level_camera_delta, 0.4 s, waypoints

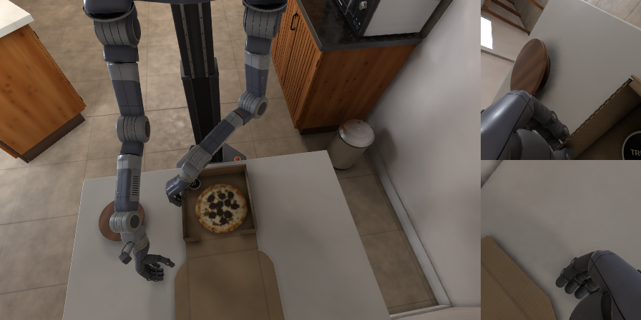R -226 969 112, 79 57 -23, -60 63 -49, 52, tips 15 14 124, 21 80 125, 4 80 125, -12 81 122, -28 83 109. L -203 974 381, 13 95 -29, 98 -9 15, 0, tips 15 -38 124, 22 -51 125, 4 -51 125, -12 -50 122, -28 -49 110. Base. Camera 1829, 3 87 50, 100 -3 0

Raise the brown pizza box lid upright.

R500500500500499499501t500500500i500499500m500500500r500500500l500499500 L506473501498500511501t501487495i499507497m500503498r500503499l500500500 B500500500
